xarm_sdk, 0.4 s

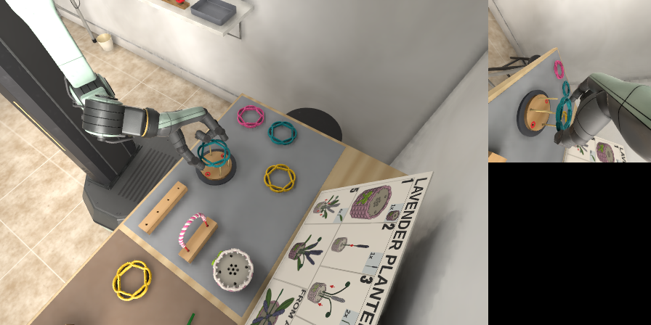R 544 -71 95, 64 -6 -77, 19 98 8, 53, tips 19 5 149, 20 103 150, 8 52 88, -13 49 78. Camera 791 -397 700, -22 46 -86, 92 40 -2
arm.set_servo_cartesian([544.1, -71.2, 95.4, 174.3, 39.7, 165.4])
arm.set_gripper_position(393)
arm.move_thumb(19.5, 5.5, 148.6)
arm.move_index(19.5, 103.3, 150.3)
arm.move_middle(8.1, 52.5, 88.1)
arm.move_ring(-13.3, 48.9, 77.8)

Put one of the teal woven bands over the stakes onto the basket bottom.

arm.set_servo_cartesian([544.5, -72.7, 94.0, 169.7, 35.3, 163.1])
arm.set_gripper_position(377)
arm.move_thumb(19.5, 7.1, 148.6)
arm.move_index(19.6, 101.8, 150.4)
arm.move_middle(8.1, 52.5, 87.4)
arm.move_ring(-13.3, 49.0, 77.2)
